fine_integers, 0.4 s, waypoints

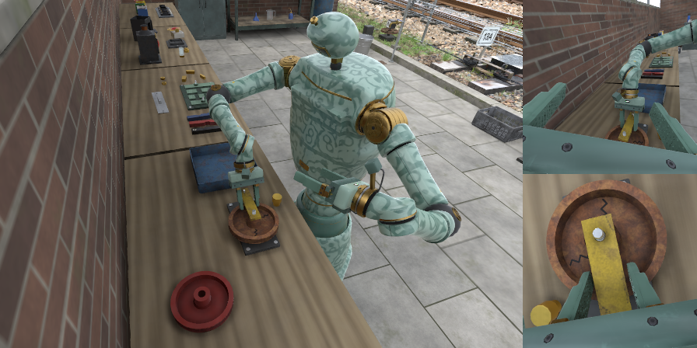R 450 78 73, 8 39 -92, 98 -22 0, 45. L 419 323 363, 24 -97 -7, -90 -20 -40, 110. Base. Camera 855 754 842, -43 -65 -63, -85 53 4
45003,7798,7278,-22183,-17784,-4631,4513,41861,32328,36262,12579,-14774,16233,11000,0,0,0

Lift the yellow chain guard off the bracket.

44992,7789,7663,-22184,-17784,-4634,2554,41864,32180,36096,12725,-14766,16134,11000,9,-9,2
